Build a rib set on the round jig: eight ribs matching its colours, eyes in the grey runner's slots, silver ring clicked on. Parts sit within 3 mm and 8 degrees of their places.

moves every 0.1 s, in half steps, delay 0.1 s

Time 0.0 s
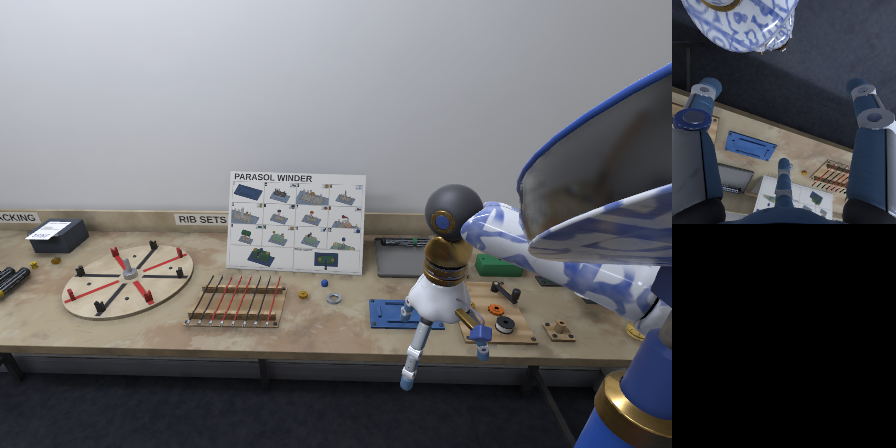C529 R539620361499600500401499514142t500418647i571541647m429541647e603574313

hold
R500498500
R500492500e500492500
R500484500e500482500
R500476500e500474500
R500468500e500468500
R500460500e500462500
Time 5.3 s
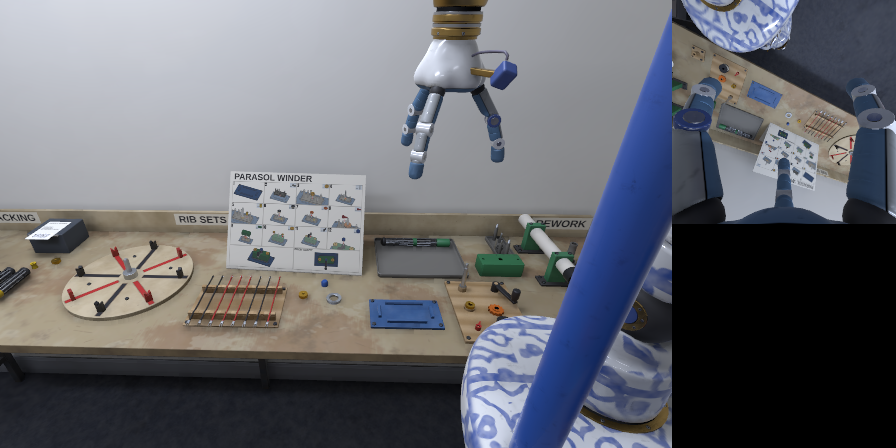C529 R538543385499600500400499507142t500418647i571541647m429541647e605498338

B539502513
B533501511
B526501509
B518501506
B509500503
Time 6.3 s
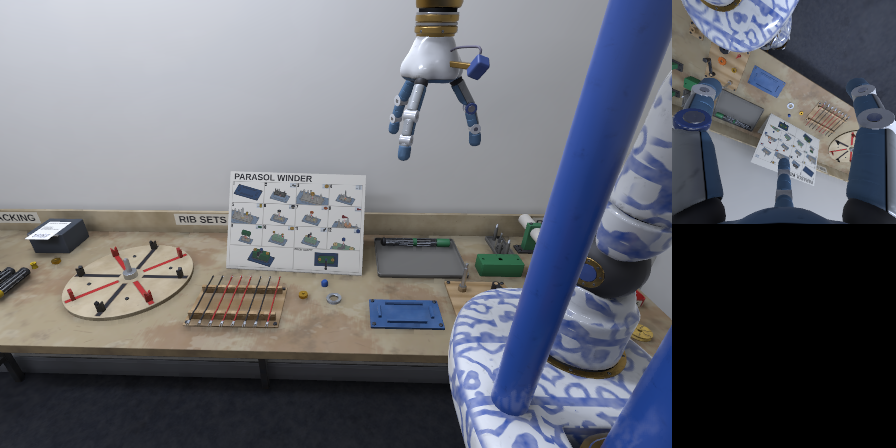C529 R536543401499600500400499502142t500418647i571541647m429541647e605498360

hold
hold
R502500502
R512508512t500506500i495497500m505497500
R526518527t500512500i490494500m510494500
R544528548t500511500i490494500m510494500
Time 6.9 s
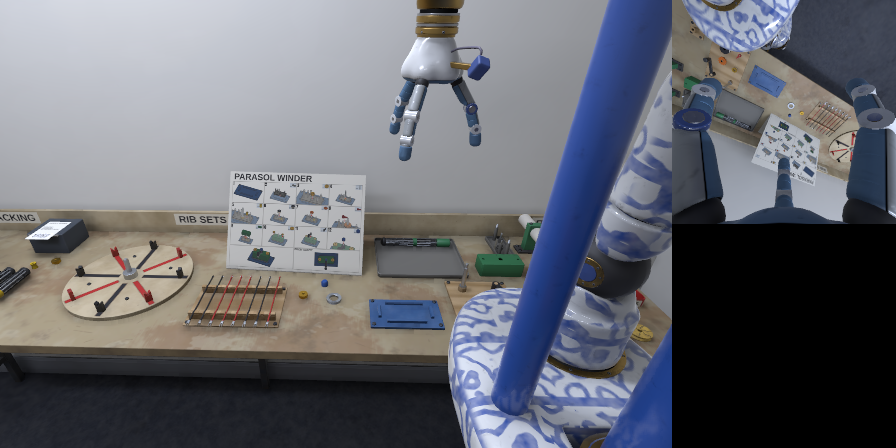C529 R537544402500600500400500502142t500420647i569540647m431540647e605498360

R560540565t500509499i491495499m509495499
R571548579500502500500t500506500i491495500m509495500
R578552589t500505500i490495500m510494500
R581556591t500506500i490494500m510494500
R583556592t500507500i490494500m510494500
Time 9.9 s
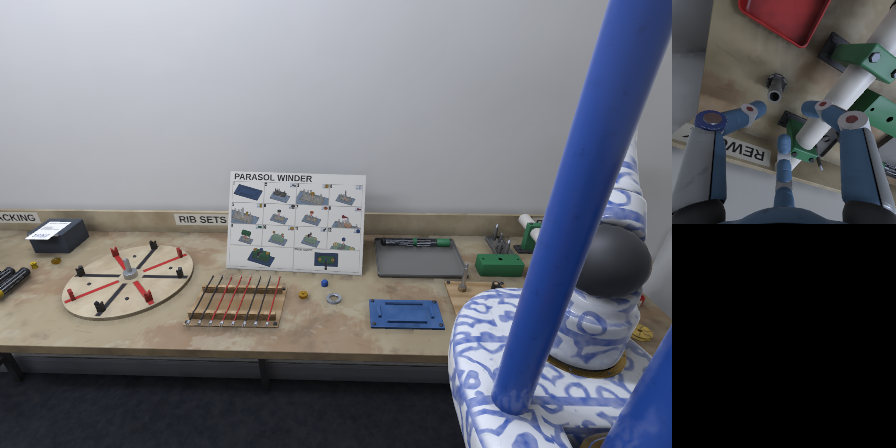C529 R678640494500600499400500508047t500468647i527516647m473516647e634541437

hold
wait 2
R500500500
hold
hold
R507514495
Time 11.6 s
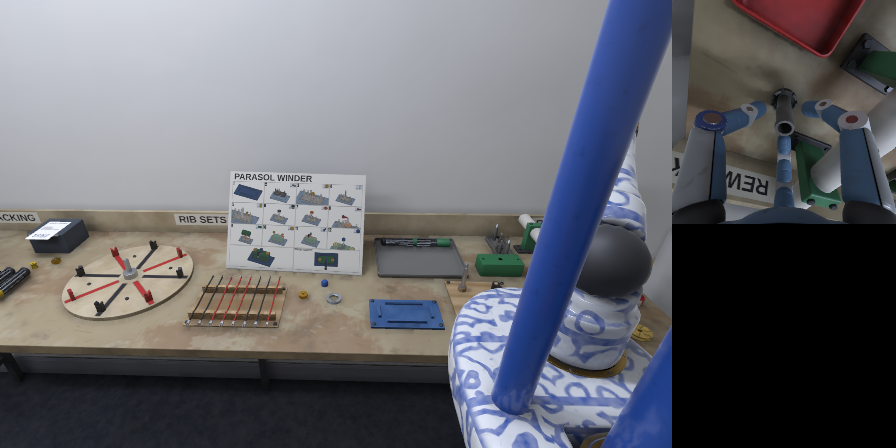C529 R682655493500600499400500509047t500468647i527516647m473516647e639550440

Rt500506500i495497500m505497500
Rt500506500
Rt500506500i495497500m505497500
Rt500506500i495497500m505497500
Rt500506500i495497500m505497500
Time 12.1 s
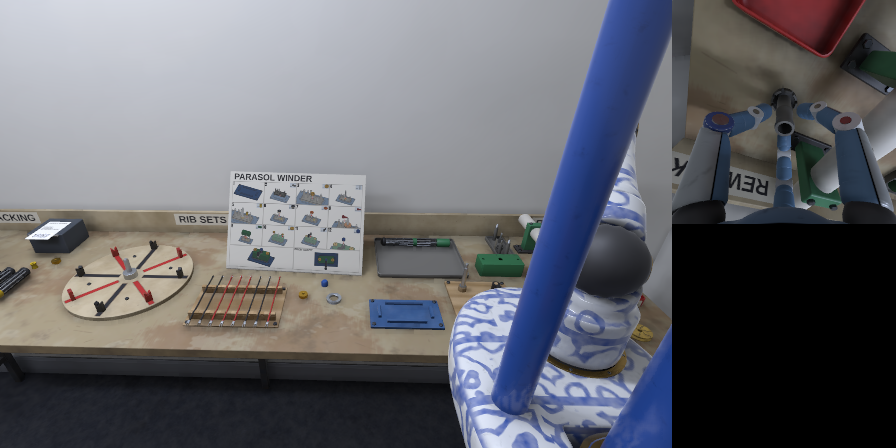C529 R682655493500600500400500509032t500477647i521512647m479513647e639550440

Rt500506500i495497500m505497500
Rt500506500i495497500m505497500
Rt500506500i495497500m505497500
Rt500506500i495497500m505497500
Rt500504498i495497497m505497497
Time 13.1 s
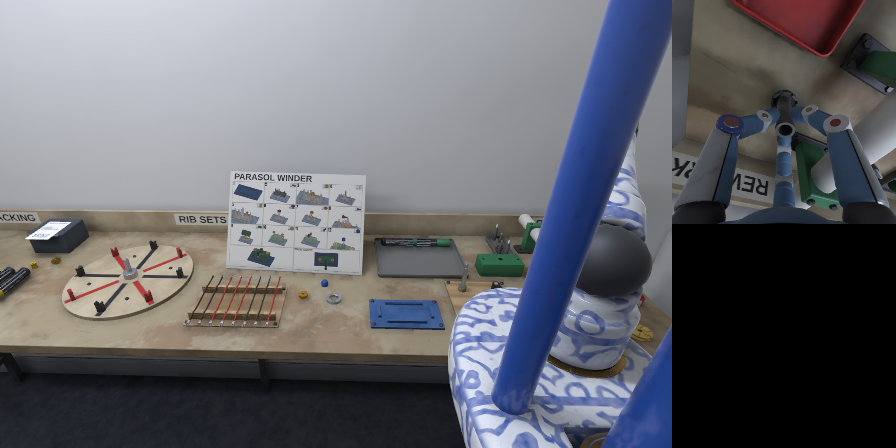C529 R682655493500600500400500509014t500486646i514508647m486508646e639550440

R498458500
R492426497500502500500
R487402494500504500500
R472388485500508500500
R453390478500516500500
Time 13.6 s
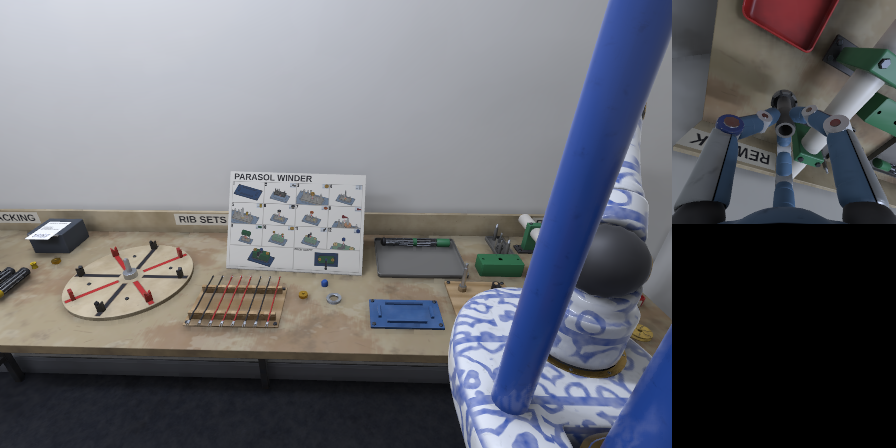C529 R680637492500600500401500511014t500486646i514508647m486508646e636540436

R423416466498526500500e434422462
R396446455498534502500e420426458
R381474449498540502500
R376492444498542502500
R374500443498542502500
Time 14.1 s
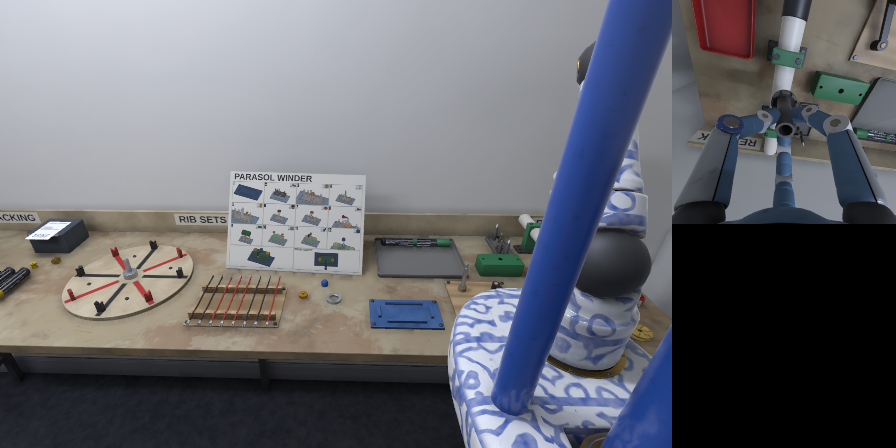C529 R655621481500600501408500539014t500486646i514508647m486508646e618518424

R372502443498542500500
R372502443498542500500
R374500443498542502500
R385500449498538502500
R400502456498534502500
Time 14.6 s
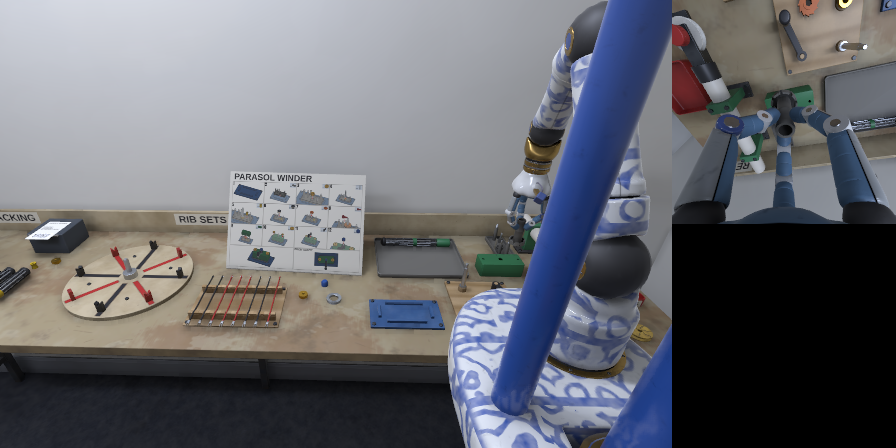C529 R620621466501600501430500572014t500486646i514508647m486508646e601507408

R427502467500526502500
R453500478500516502500
R477500490
R492500499
hold
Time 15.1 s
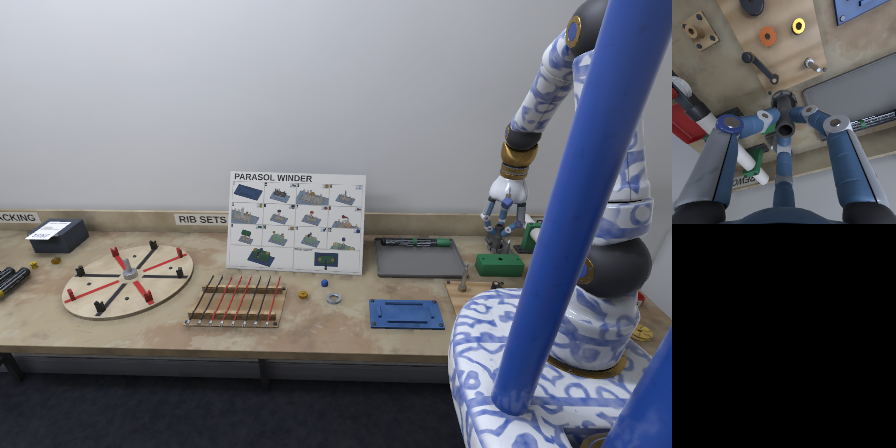C529 R606621460500600500443500582014t500486646i514508647m486508646e596503400

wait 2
B500501500
B500504500
B499507500
B499510500
B499513500
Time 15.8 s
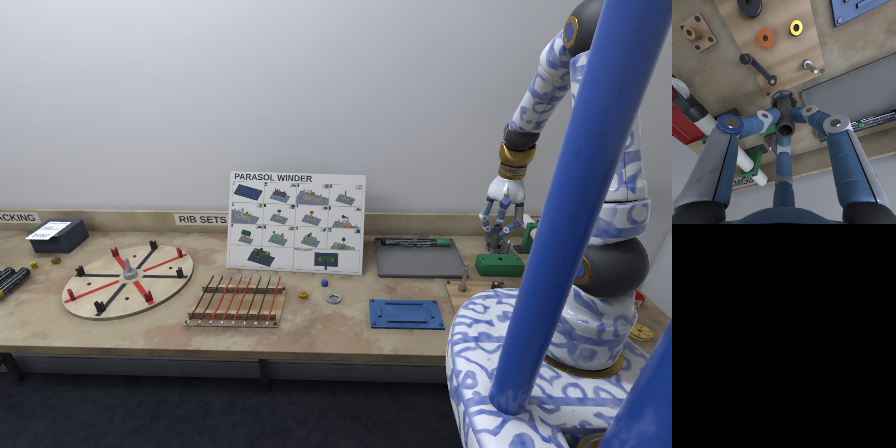C529 R604621460500600500443500582014t500486646i514508647m486508646e595503400

B499516500
B498518500
B498521500
B498524500
B498526500
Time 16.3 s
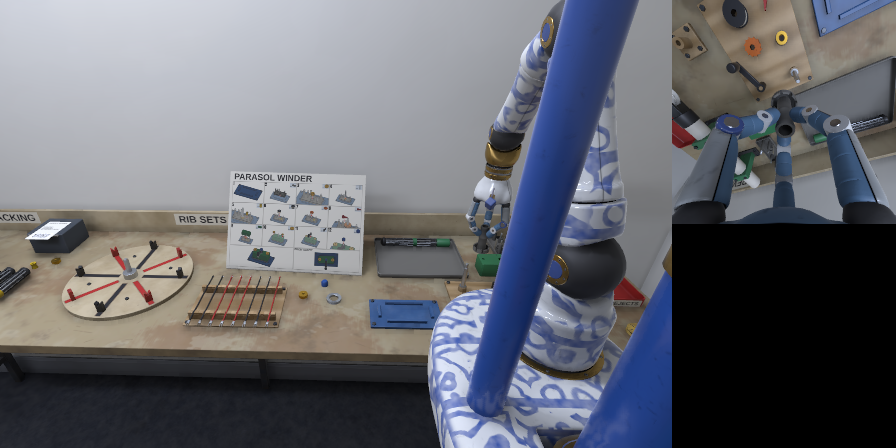C529 R595621459500600500443500582014t500486646i514508647m486508646e585503399

B497528499
B497531499
B497534500
B497536500
B496537500
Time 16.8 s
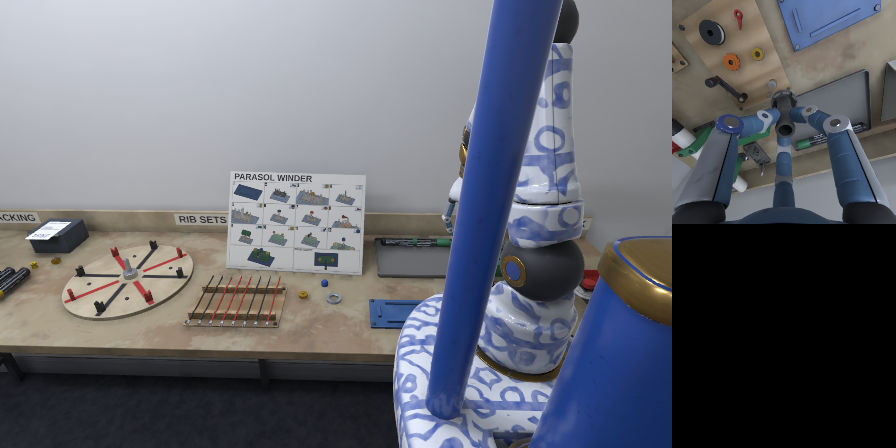C529 R579621458500600500443500582014t500486646i514508647m486508646e569503398

B496539500
B496541500
B496544499
B496545499
B496546500
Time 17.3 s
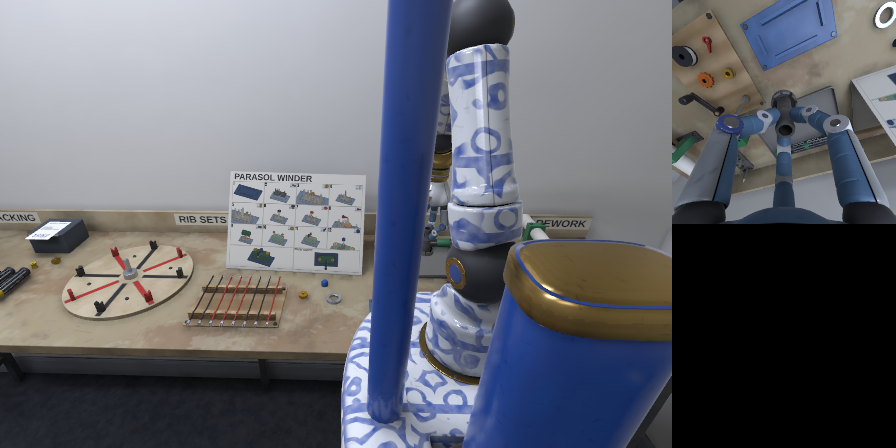C529 R557621456500600500443500582014t500486646i514508647m486508646e547503397

B496548500
Ri479488486m519489488 B496549500
B495550500
B495551500
B495552499
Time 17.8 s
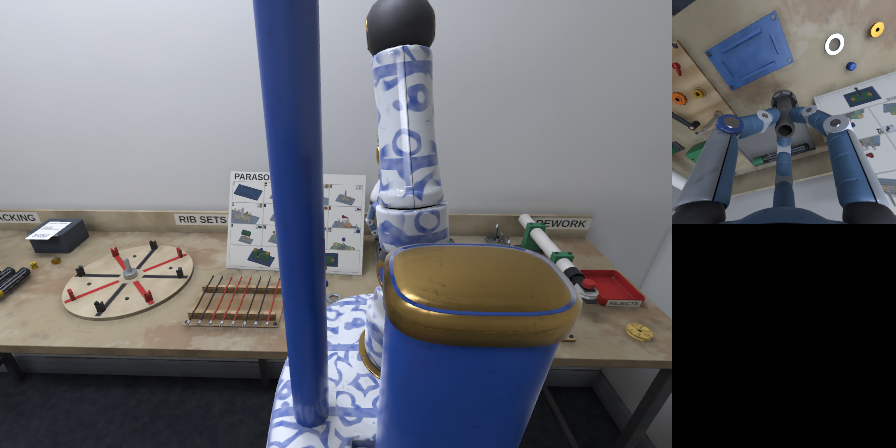C529 R530621455500600500443500582014t500486646i513508646m486508646e520503395

B496552499
B496553500
B495553500
B495553500
B495553500
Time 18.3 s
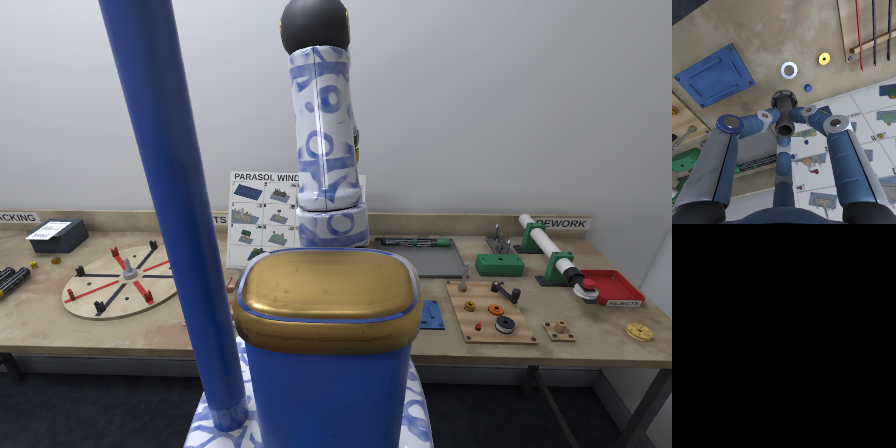C529 R501621453500600500443500582014t500486646i513508646m486508646e491503393

B495553499
B495553499
B495553500
B495552500
B496551500
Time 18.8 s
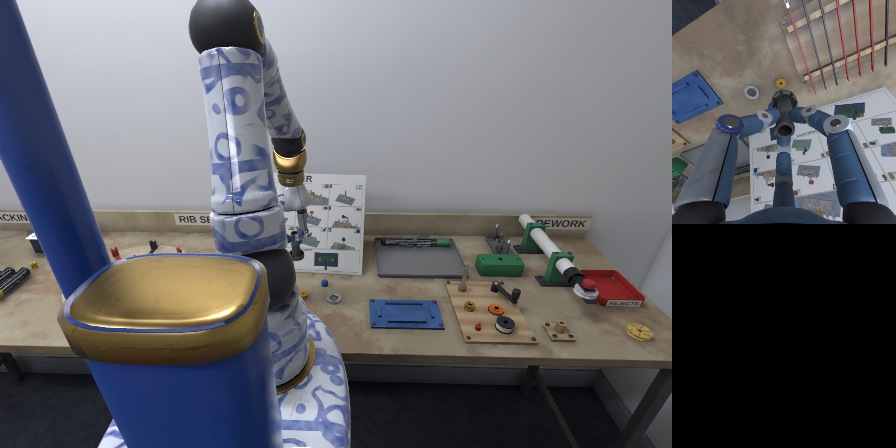C529 R472621451500600500443500582014t500486646i513508646m486508646e462503392

B496550500
B495549500
Ri480488487m520490489 B495547499
B496546499
B496545500
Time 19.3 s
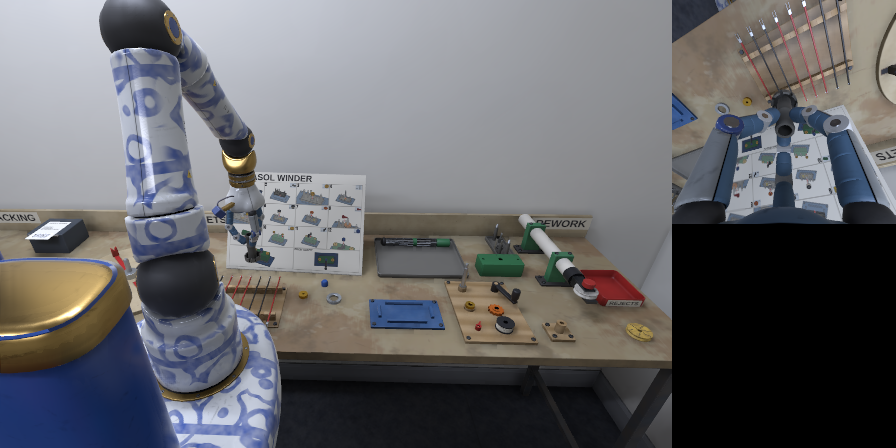C529 R444621450500600500444500583014t500486646i513508646m486508646e434503390

B496543500
B496541500
B497540500
B497538500
B497535499
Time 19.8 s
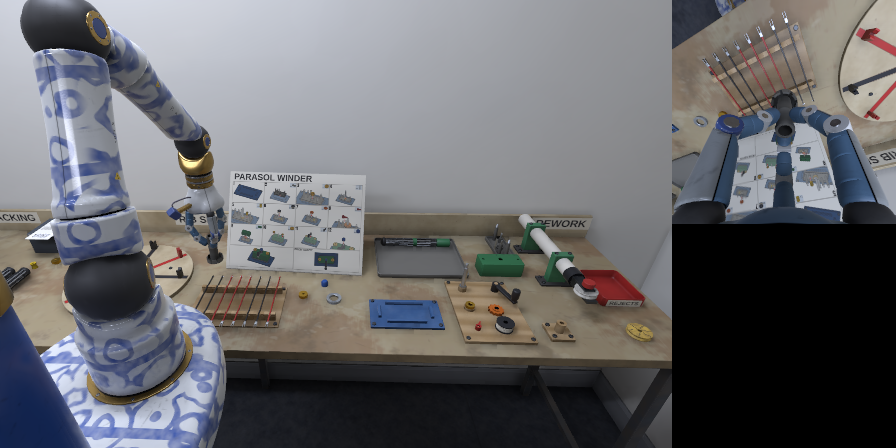C529 R421621448500600500444500583014t500486646i513508646m486508646e410503389

B497533499
B497531500
B497529500
B498526500
B498523500
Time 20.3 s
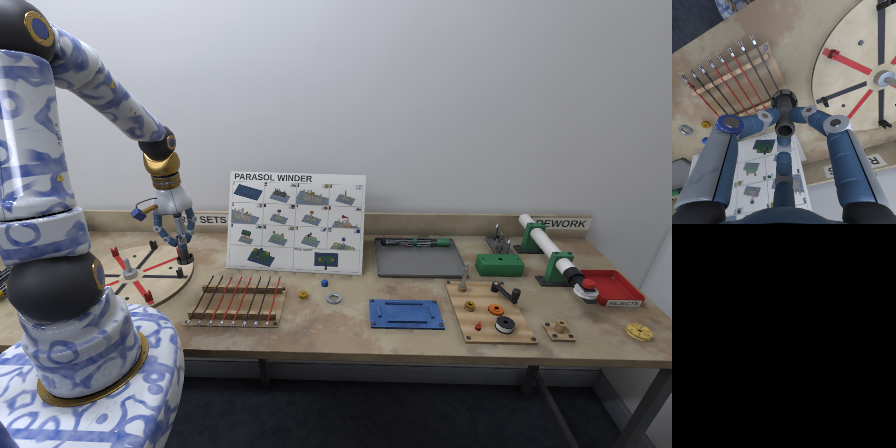C529 R403621447500600500444500583014t500486646i513508646m486508646e392503388

B498521500
B498518500
B499515500
B499513500
B499510500
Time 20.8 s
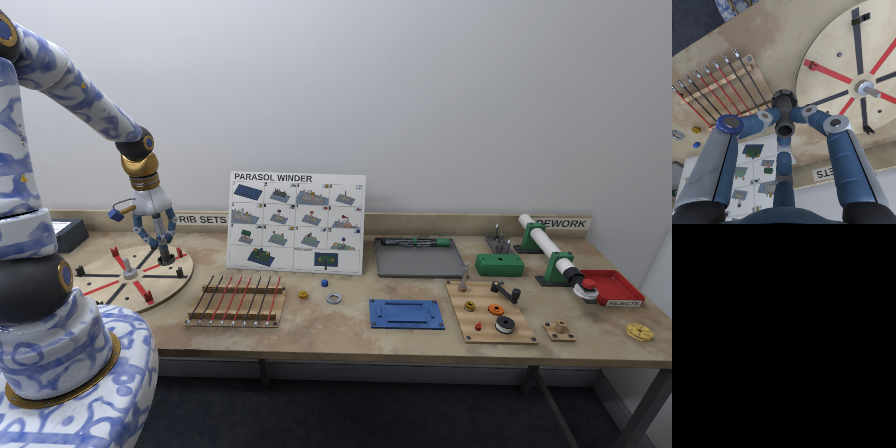C529 R392621447500600500444500583014t500486646i513508646m486508646e381503387

B499507500
B500504500
hold
hold
hold
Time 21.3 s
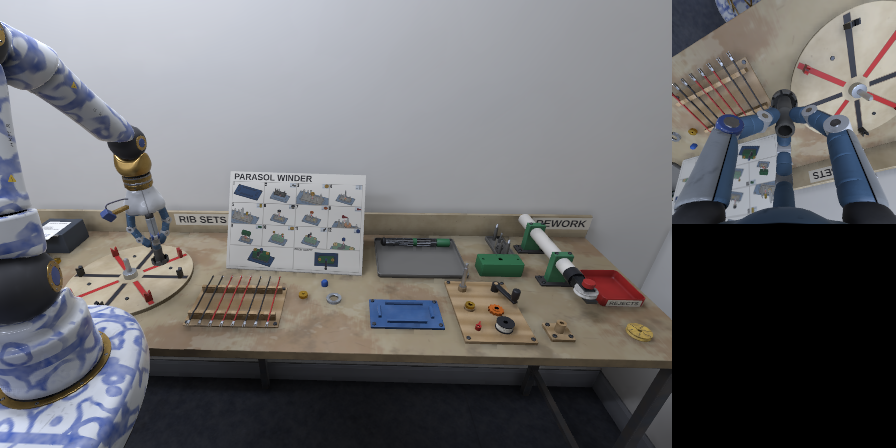C529 R388621447500600500444500583014t500486646i513508646m486508646e378503387

hold
R487502508500498500500
R473506518
R452512531500496500500
R437516540500492500500
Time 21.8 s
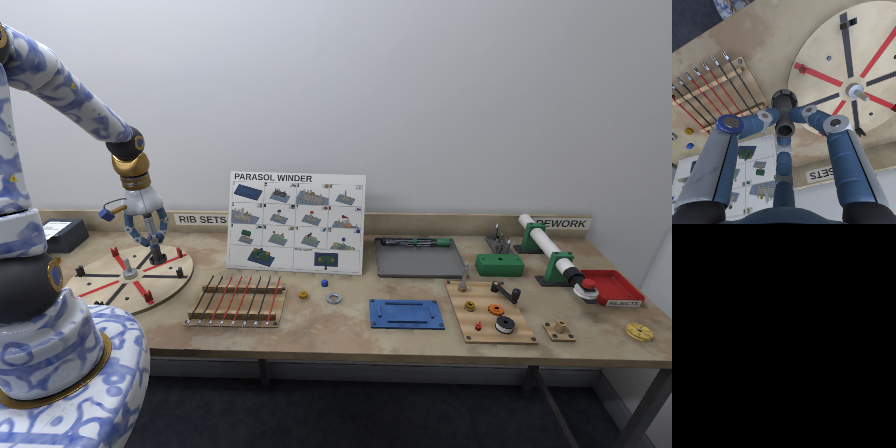C529 R385621449500600500443500582014t500486646i513508646m486508646e377504389

R420520552500490500500
R409522560500490502500
R404522563500488502500
R405522559502488500500
R416520553502490500500
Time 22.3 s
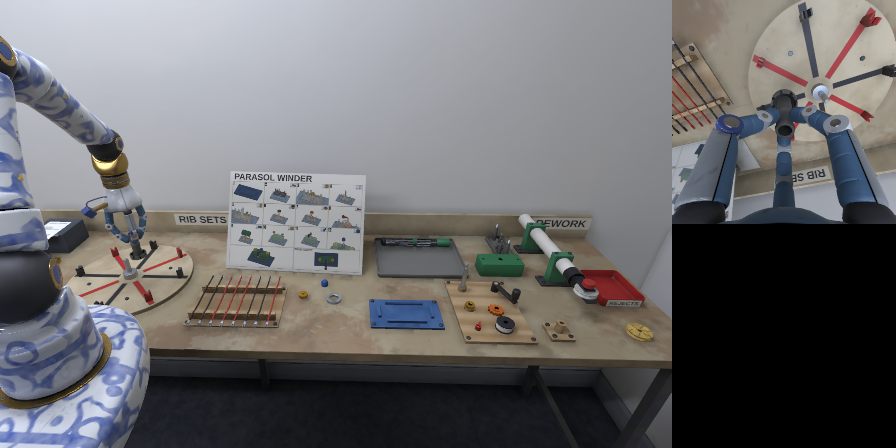C529 R363627463500600499436501577014t500486646i513508646m486508646e367512401

R430516543502492502500
R452512533
R470508519502496502500
R486502510
R495500503
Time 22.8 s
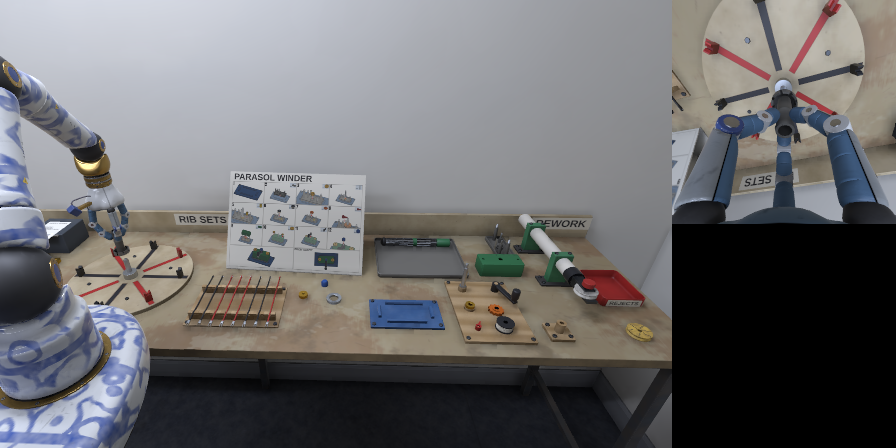C529 R347631474499600499431500572014t500486646i513508646m486508646e359521409

hold
hold
Rm520489488
hold
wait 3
R509510497
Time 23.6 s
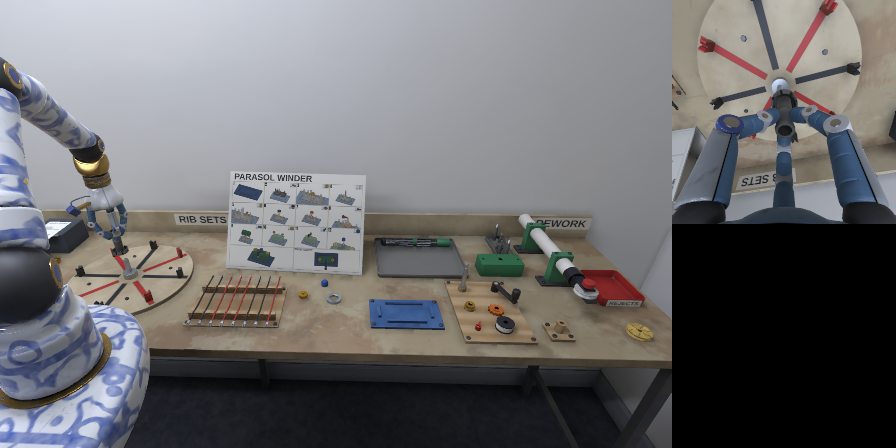C529 R346632474499600500431499572014t500486646i513508646m486508646e359521409

R513520496
R509522495
R504522499502500500500
R502522500e489510506
R502524500e489512508
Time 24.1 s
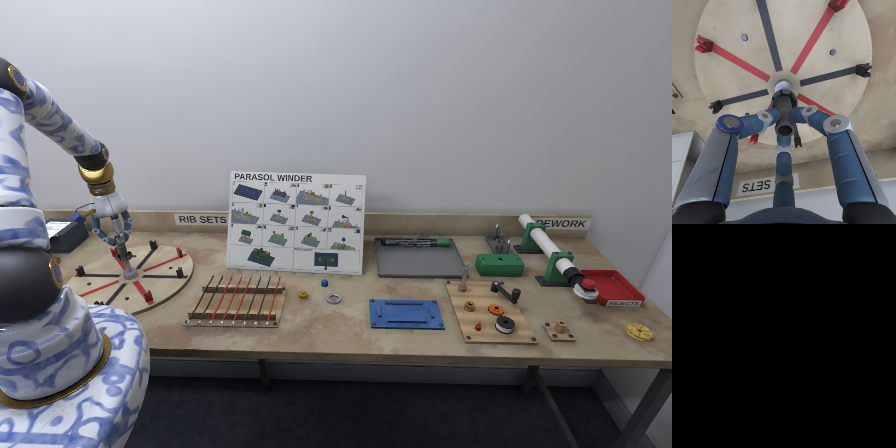C529 R348637474499600500431499572014t500486646i513508646m486508646e359522411

R500528500
R500532500
R500532500
R500530500
R500524500
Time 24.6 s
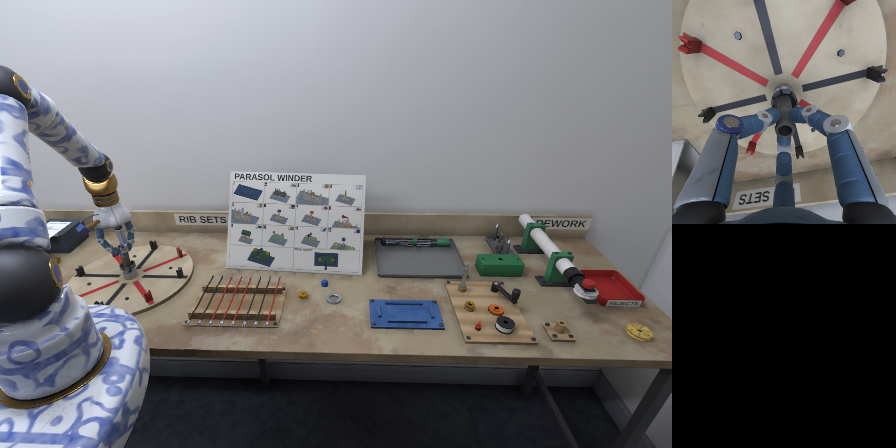C529 R348645474499600500431499572014t500486646i513508646m486508646e357526414

R500516500
hold
hold
hold
Rt500512495i484491491m515491492
Rt500504498i494497497m505497497
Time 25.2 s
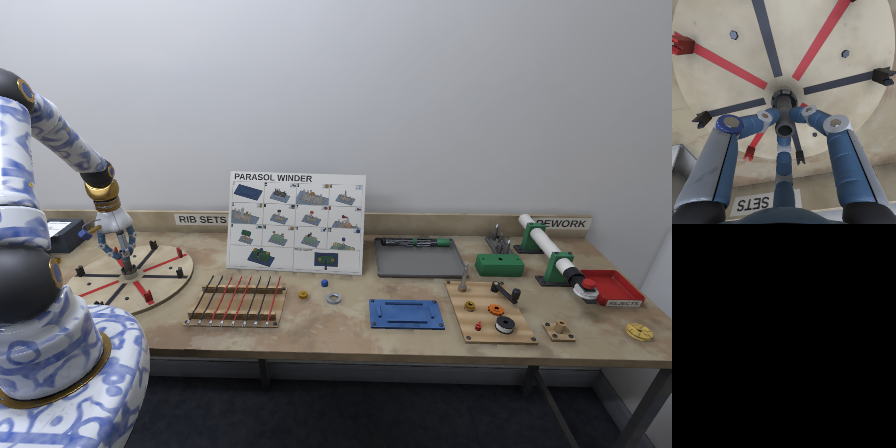C529 R348648474499600500431499572014t500486646i514508646m486508646e357528416

Rt500499500i501500500m499500500
Ri501501500m499501500
Rt500499500i501501500m499501500
Rt500498500i501501500m498501500
Rt500494500i504503500m495503500
Rt500493500i505503500
R500500500
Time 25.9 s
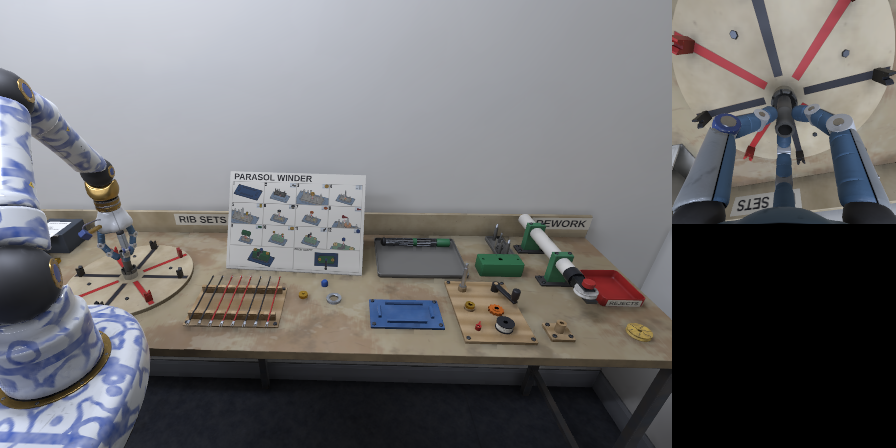C529 R348648474499600501431499572022t500482647i517510647m483510647e357528416

Ri502501500
R500498500
R500484500
R500466500
R502454498500502500500
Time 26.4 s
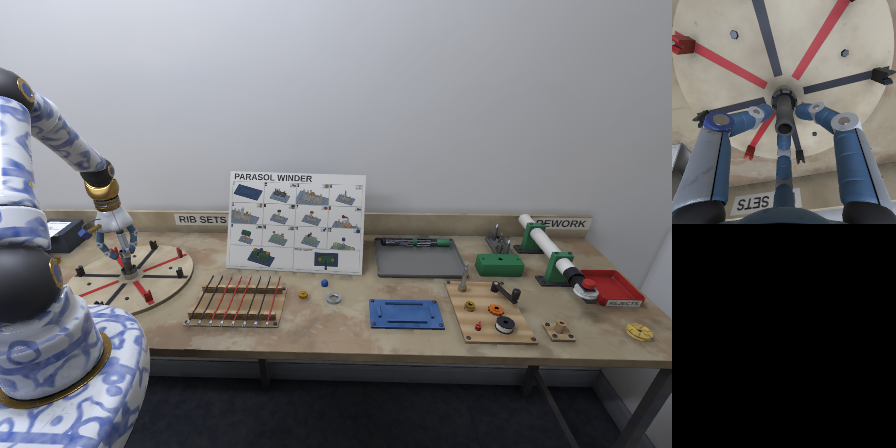C529 R348647474499600501431499572031t500476647i521512647m480512647e357527415

R509448495500508500500
R526456488498528500500
R546470479498552500500
R565484472500572498500
R578492468500584498500
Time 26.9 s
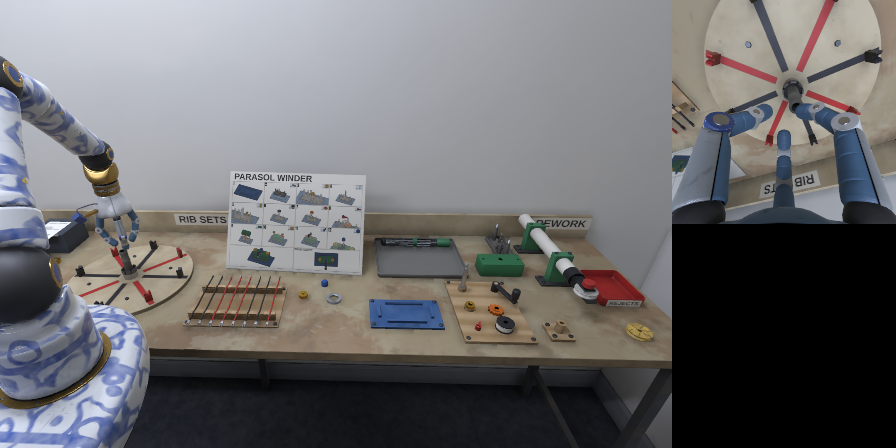C529 R354635471499600500448499585031t500476647i521512647m480512647e360520409

R585496465498590500500
R587500464498592500500e507488485
R585500463498592500500
R585500463498592500500
R587500464498594498500
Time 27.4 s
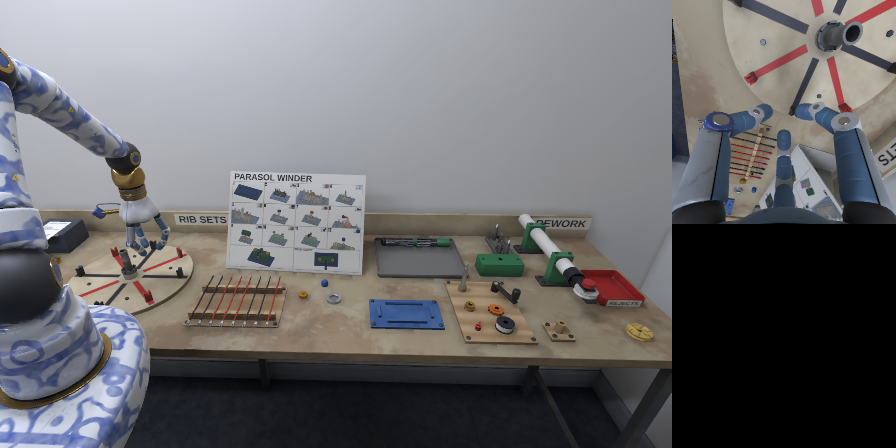C529 R377634462499600501530499595031t500476647i521512647m480512647e363515404

R585502463498594498500
R583506465498590500500
R581516467498586500500
R569540473498574500500e508524536
R554564479500558500500e510536550
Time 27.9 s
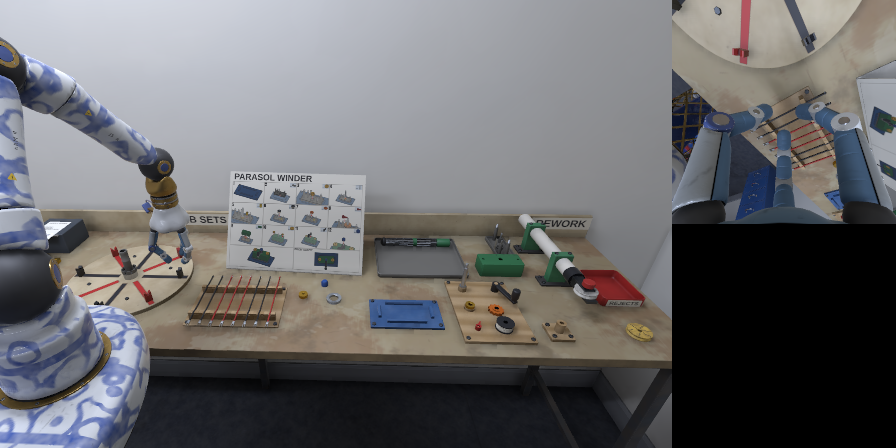C529 R400636451500600500593500537031t500476647i521512647m480512647e367515405

R539576484500542498500e517542556
R528576488500530498500
R517560493500518500500
R511540496500510500500
R505518497502506500500
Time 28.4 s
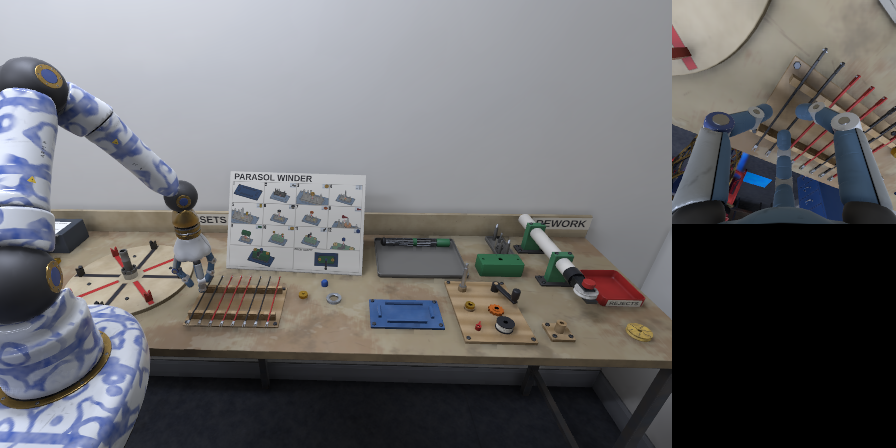C529 R410655447500600499600500500031t500476647i521512647m480512647e372526419

R500504498
hold
hold
hold
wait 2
R500512498t500505500i495497500m504497500
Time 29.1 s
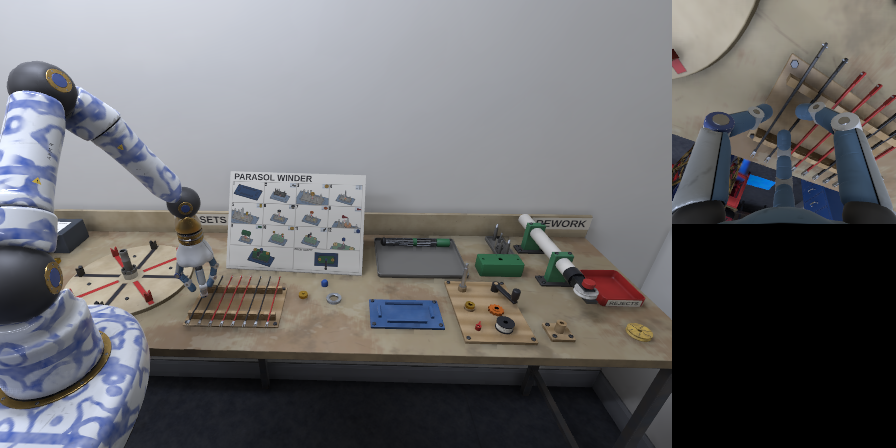C529 R411657447500600500600500497031t500476647i521512647m480512647e374527420

R501522496500500498500
R501526496t500503500i498499500m502499500
R501522496t500505498i494496497m507497497
R501514496t500501500i499499500m502499500
Rt500505498i493496497m506496497
